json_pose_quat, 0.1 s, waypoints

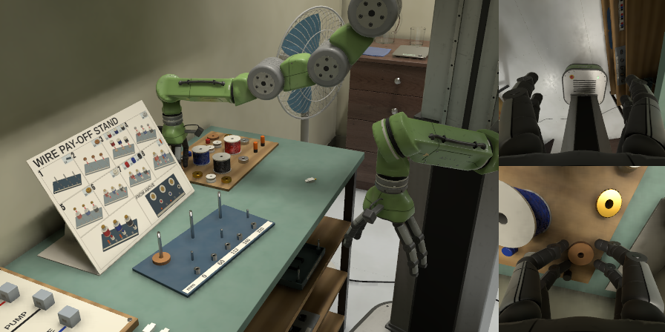R 293 -724 24, 0 0 -100, 82 57 0, 38, tips 19 -27 147, 18 27 146, -18 27 147, -18 -27 146. L 387 35 111, 0 0 -100, 0 -100 0, 126, tips 18 74 147, 18 -74 147, -18 -74 147, -18 74 147. Base. Camera 1205 431 748, -65 -61 -45, -67 74 -3
{"right": {"position": [0.293, -0.724, 0.024], "rotation": [0.003, 0.463, 0.886, -0.001], "gripper": 0.038, "thumb": [0.019, -0.027, 0.147], "index": [0.018, 0.027, 0.146], "middle": [-0.018, 0.027, 0.147], "ring": [-0.018, -0.027, 0.146]}, "left": {"position": [0.387, 0.035, 0.111], "rotation": [0.000, -1.000, 0.000, 0.001], "gripper": 0.126, "thumb": [0.018, 0.074, 0.147], "index": [0.018, -0.074, 0.147], "middle": [-0.018, -0.074, 0.147], "ring": [-0.018, 0.074, 0.147]}, "base": [0.000, 0.000, 0.000]}

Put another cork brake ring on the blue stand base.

{"right": {"position": [0.293, -0.723, 0.022], "rotation": [0.004, 0.464, 0.886, -0.001], "gripper": 0.032, "thumb": [0.019, -0.022, 0.147], "index": [0.018, 0.024, 0.146], "middle": [-0.018, 0.023, 0.147], "ring": [-0.018, -0.024, 0.146]}, "base": [-0.001, 0.000, 0.000]}
